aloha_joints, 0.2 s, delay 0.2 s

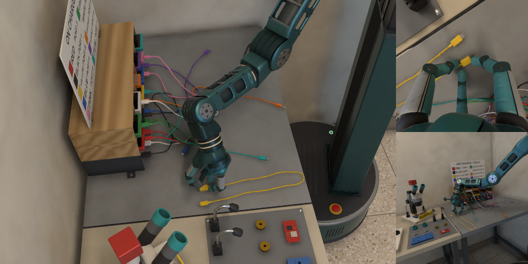R joints -52 38 54 36 -83 93, 370 453 26, 13 4 -99, 70 -71 6, 24, tips 0 -16 153, 26 15 152, -14 8 153. Torso joints 655. Base. Camera 245 1081 1058, 13 -61 -78, -99 -14 -6
[-0.902, 0.664, 0.949, 0.627, -1.444, 1.615, 0.16, 0.000, -0.016, 0.153, 0.026, 0.015, 0.152, -0.014, 0.008, 0.153, 0.655, 0.000, 0.000, 0.000]

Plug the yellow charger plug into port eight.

[-0.903, 0.702, 0.861, 0.626, -1.441, 1.572, 0.16, 0.000, -0.016, 0.153, 0.025, 0.015, 0.152, -0.014, 0.009, 0.153, 0.655, 0.000, 0.000, 0.000]
